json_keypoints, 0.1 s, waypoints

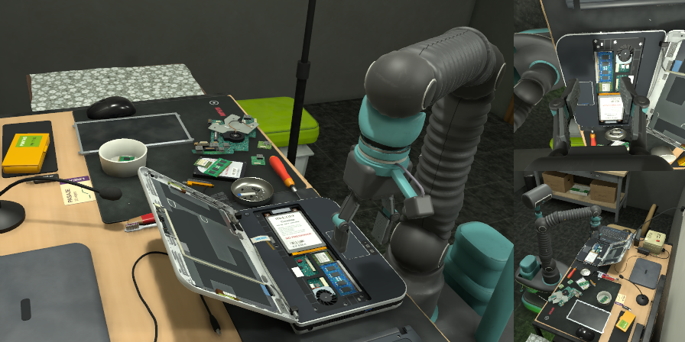R 403 201 113, 0 -2 -100, 100 -3 0, 55. Camera 805 661 575, -38 -76 -53, -91 40 8
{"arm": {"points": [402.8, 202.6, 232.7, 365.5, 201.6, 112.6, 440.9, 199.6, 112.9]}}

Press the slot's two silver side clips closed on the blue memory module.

{"arm": {"points": [416.0, 204.2, 176.4, 406.3, 201.2, 56.4, 426.3, 200.6, 56.5]}}
